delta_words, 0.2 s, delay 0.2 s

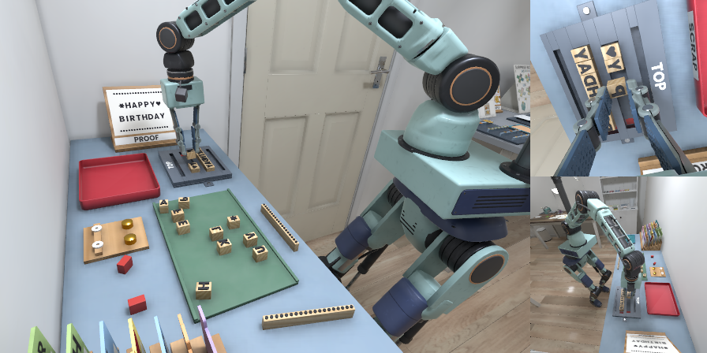R -181 356 784, 7 100 3, -88 8 -46, 23. Base. Camera 427, 4 48 87, 100 -9 0

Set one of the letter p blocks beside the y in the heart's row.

R right 1 down 11 near 4 tipaway 0 close 10 B500500500
